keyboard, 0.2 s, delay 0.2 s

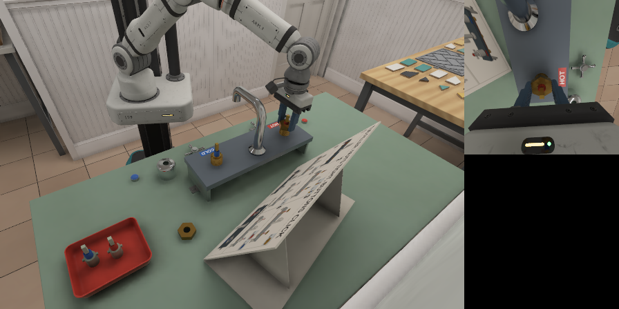R 197 480 669, -1 100 0, -56 0 83, 39. Camera 1414, 3 68 73, 100 -5 0

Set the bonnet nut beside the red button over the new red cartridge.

> e24 x10
